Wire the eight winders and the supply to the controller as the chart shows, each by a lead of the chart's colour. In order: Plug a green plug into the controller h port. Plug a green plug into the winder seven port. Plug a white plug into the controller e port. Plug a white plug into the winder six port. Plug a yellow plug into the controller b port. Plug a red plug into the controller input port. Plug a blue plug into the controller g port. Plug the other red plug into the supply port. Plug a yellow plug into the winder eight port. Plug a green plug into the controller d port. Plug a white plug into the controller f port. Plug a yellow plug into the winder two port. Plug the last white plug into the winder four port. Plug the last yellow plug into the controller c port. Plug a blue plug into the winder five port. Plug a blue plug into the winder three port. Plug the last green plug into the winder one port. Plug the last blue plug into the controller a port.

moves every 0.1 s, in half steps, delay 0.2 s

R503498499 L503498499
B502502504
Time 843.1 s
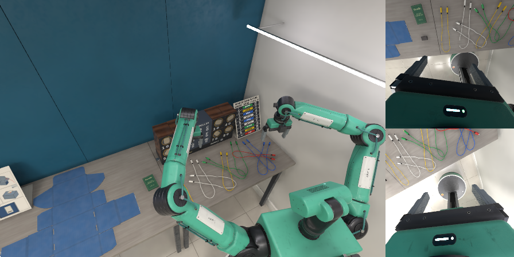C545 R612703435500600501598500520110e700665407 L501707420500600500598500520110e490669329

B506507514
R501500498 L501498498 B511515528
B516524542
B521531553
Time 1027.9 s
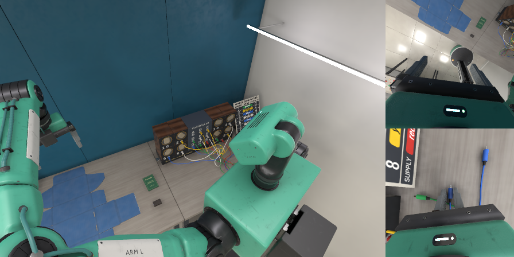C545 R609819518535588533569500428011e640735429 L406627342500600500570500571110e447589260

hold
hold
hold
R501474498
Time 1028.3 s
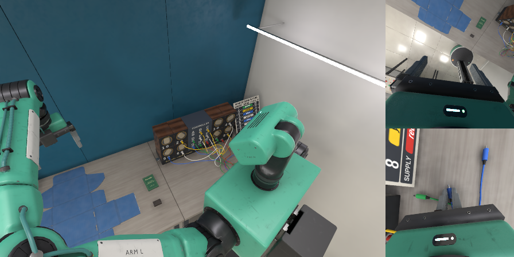C545 R609819518535588533569500428011e640735429 L406627342500600500570500571110e447589260

R499446497500496500500
R498414493500484500500e556464505
R497398484500474500500e575450505
R494390475500464500500e583438504
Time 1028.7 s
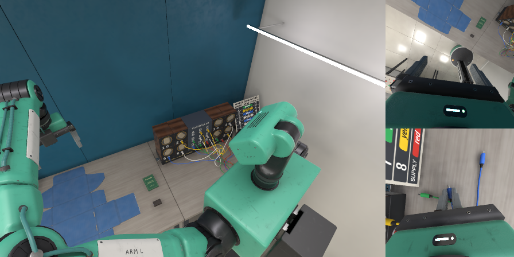C545 R609809518533588534572500431011e646731429 L406628342500600500570500571110e447589260

R489394464500458500500e582430502
R478398454500452500500
R463404449497448501500
R441420445497444501500
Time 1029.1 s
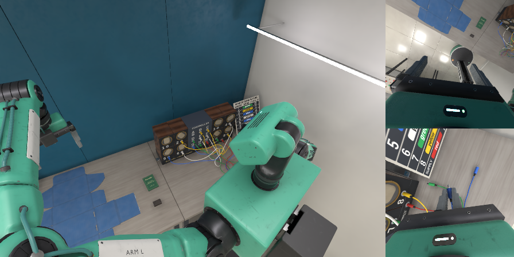C545 R606787511522587543589500454011e664717429 L407627342500600500570500571110e447589260

R425432444500442500500
R409450446500442500500e506464525
R398462451498442499500e489480532
R391474466497446501500e469502534
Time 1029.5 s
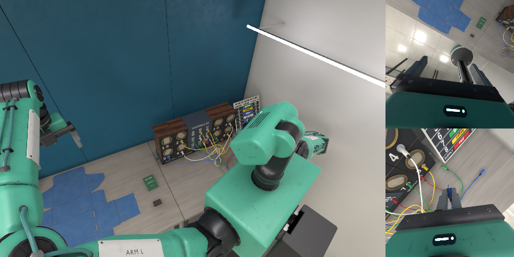C545 R591773501503588548600500493011e670705432 L406627342500600500570500571110e447589260

R388482488499448502500
R401498527499452502500
R418512562499458502500
R438518580499468502500
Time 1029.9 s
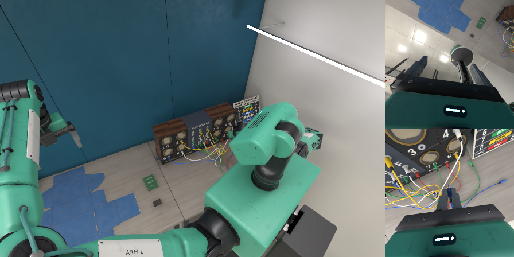C545 R569770499486588545595499530011e662708439 L406627342500600500570500571110e447589260

R451516578501476503500
R466508560502488501500
R480502539
R490500518500500500500
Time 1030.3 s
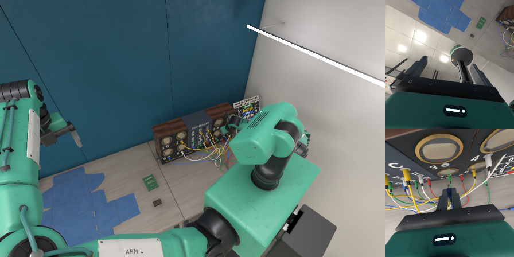C545 R559774514478588542589500546011e651713444 L406627342500600499570500571110e447589260

hold
hold
hold
hold
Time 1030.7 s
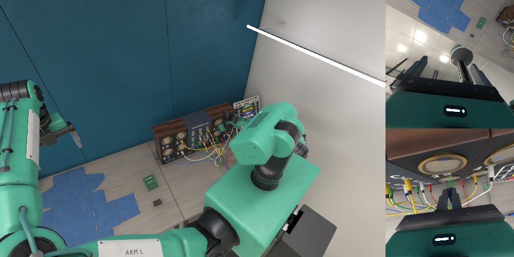C545 R557774517478588542589500546011e649714445 L406627342500600500570500571110e447589260

hold
R496498511
R489498524502498501500
R487498525
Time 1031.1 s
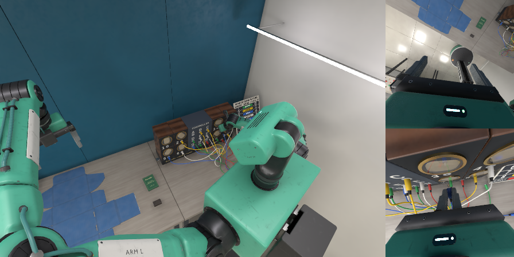C545 R557774518478588542589500546011e648714446 L406627342500600500570500571110e447589260

R489498519
R492496516
R493498513
R493498513
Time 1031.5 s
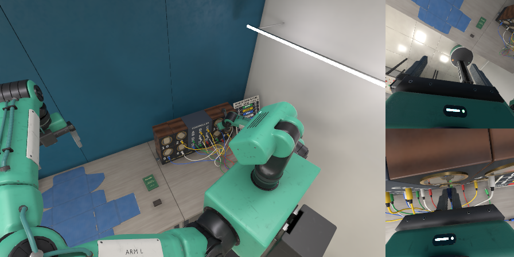C545 R554774523477588542588500547011e644716447 L406627342500600500570500571110e447589260

R493498514
R492498516
R493498519
R494498517
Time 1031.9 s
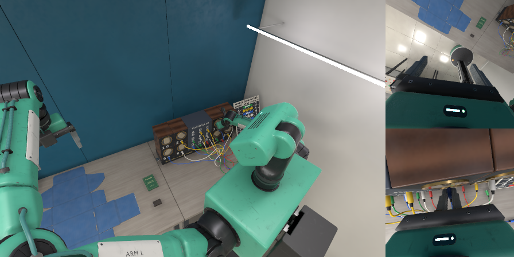C545 R554774524478588541588500547011e642716448 L407627341500600500570500571110e447589260

R496498511
R499496508
R501496503
R503498499
R503498497
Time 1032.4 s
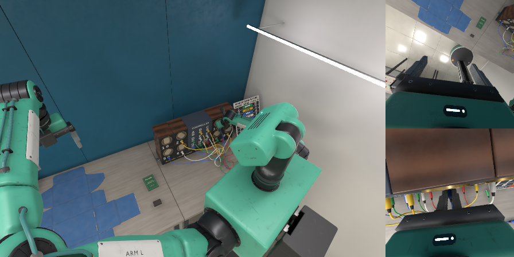C545 R553774525478588541588500547011e641717448 L406627342500600500570500571110e447589260

hold
R503496497
hold
hold
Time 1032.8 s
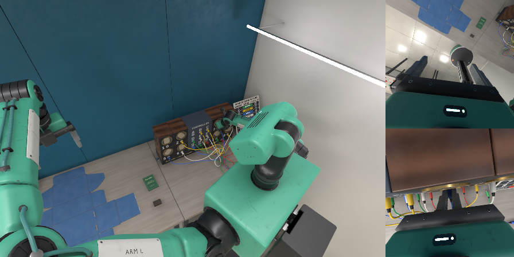C545 R553774525477588542588500547011e642716448 L406627342500600500570500571110e447589260

R503496497500500500518
hold
hold
hold
R506494489
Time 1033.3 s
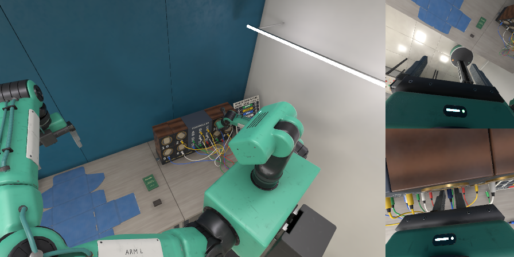C545 R554774525477588542588500547029e643716448 L406627342500600500570500571110e447589260

R514482473
R531466460502502501500
R553454453504504501500
R571456468507506505500
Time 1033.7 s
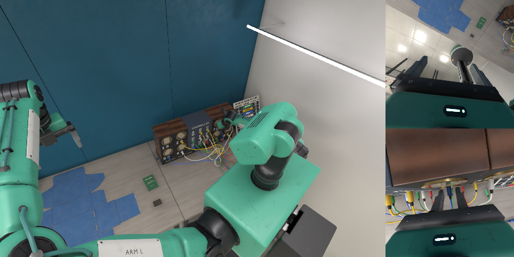C545 R555772521477588542588500547029e648713447 L406628342500600499570500571110e447589260

R585470498509508505500
R592484528511508506500
R590492547513510507500e549440492
R587496554513510507500
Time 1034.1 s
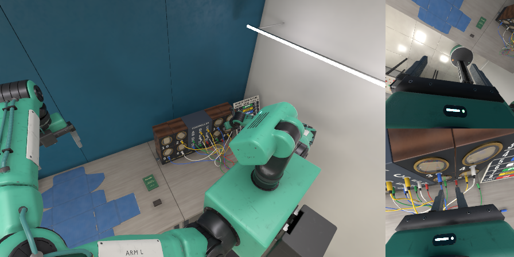C545 R570764517477585548590500543029e664701443 L407627342500600500570500571110e447589260

R586498556513510505500
R581504552511508504500
R571512546509508503500
R550518539508506503500
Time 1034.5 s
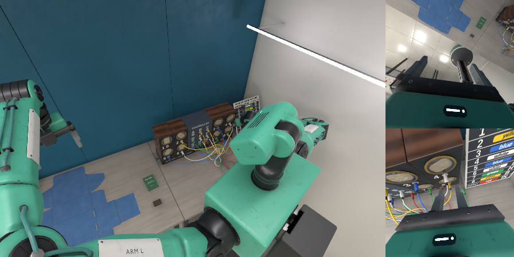C545 R589764529477579557593500537029e671691441 L406627342500600500570500571110e447589260

R523522525
R504518512
hold
hold
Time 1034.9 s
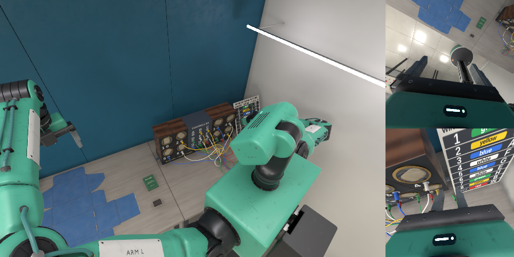C545 R597768536478576561594500534029e670694440 L407627342500600500570500571110e447589260

hold
hold
hold
R506526489502500501500
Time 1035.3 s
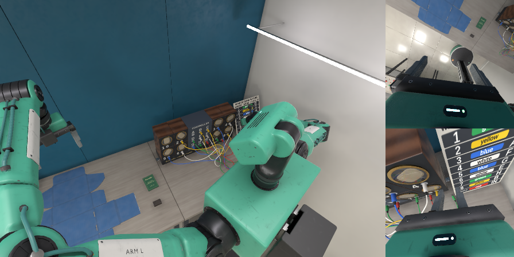C545 R597769536478576561594500534029e670694440 L407627342500600500570500571110e447589260

R509558482
R508586484504500501500
R501592498
R500602500
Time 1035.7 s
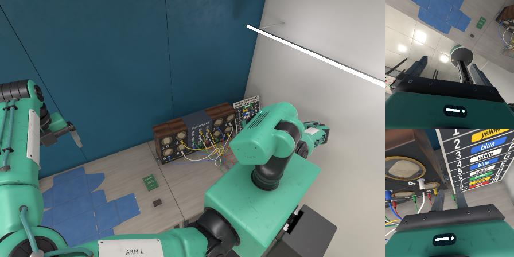C545 R598777534478576561594500534029e669702436 L406627342500600500570500571110e447589260

R499602502
R499598502
R497590501502500501500
R497574501
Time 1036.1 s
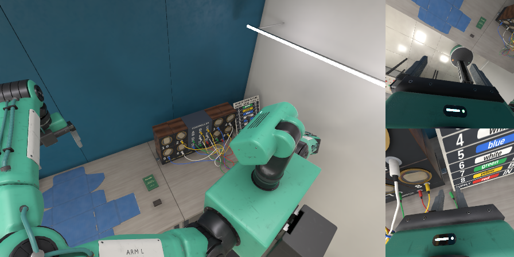C545 R598799535478575562594500534029e660717433 L407627342500600500570500571110e447589260

R499558502
R499540502
R499528502
R500518500
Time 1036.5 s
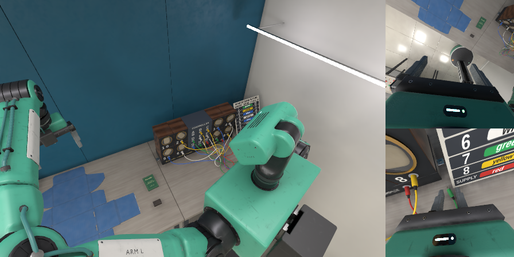C545 R597814536477575563594500534029e651725433 L406627342500600500570500571110e447589260

R500510500
R501506498
hold
hold
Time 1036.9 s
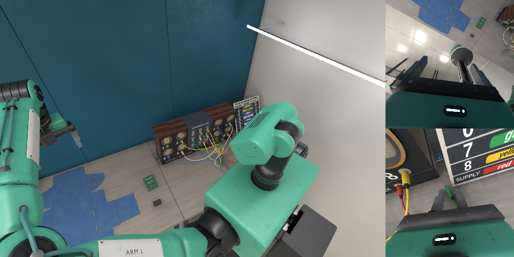C545 R597818536477575563594500534029e649726433 L406627342500600500570500571110e447589260

hold
R501498498500500500471
R501500498
hold
hold
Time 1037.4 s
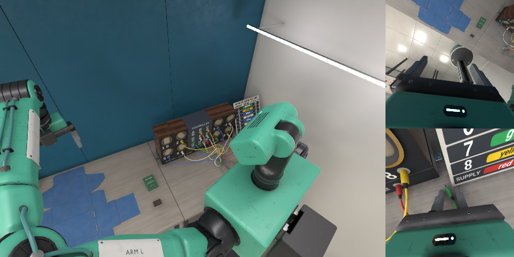C545 R597818536477575563594500534015e649726433 L406627342500600500570500571110e447589260

hold
hold
R501476498
R501448496
R505418487500498500500e555454500
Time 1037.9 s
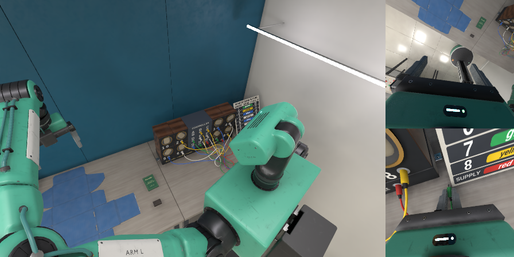C545 R597818536477575563594500534011e650726433 L406627342500600500570500571110e447589260

R508404471e570444495
R516406448e576442482
R523420430500498500500
R524432415
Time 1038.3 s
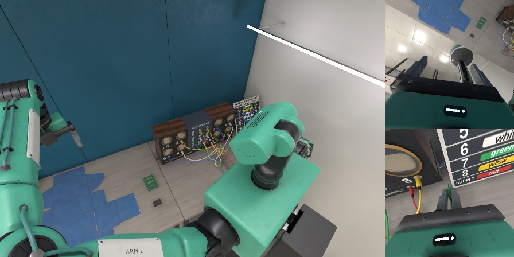C545 R598802532477575562594500534011e663716431 L407627342500600499570500571110e447589260

R519442409502498501500
R504448404502498501500
R489452400500498500500
R467460401500498500500
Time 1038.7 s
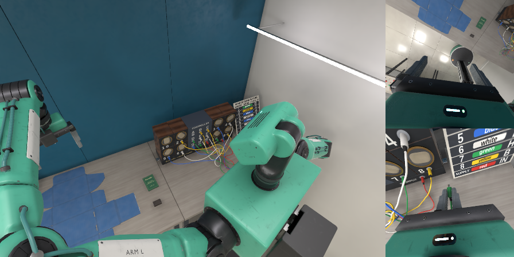C545 R602788515477574563593500536011e677707420 L407627342500600500570500571110e447589260

R452466407
R440472411500498500500e498530463
R435476415500496500500e490532473
R429478418e483540477
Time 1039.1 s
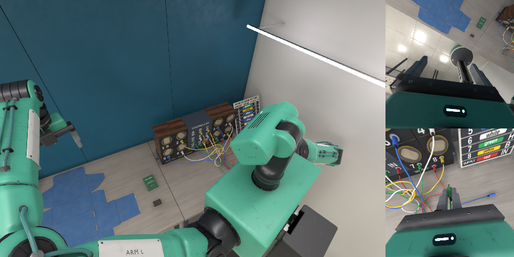C545 R595780496476574562593500537011e680710410 L406627342500600500570500571110e447589260

R426478421499496502500e474548478
R423480424e466554484
R417480428e455558488
R413480435502498501500
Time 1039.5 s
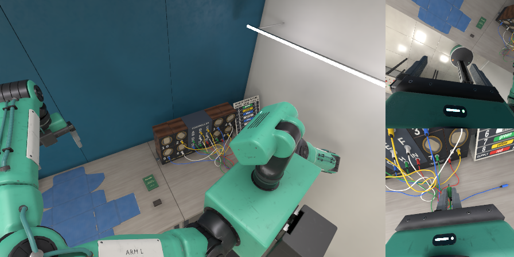C545 R579776479474575561592500539011e675720405 L406627342500600500570500571110e447589260

R408480442502496501500
R405482450500496500500
R403484455
R400484460500496500500e406564507
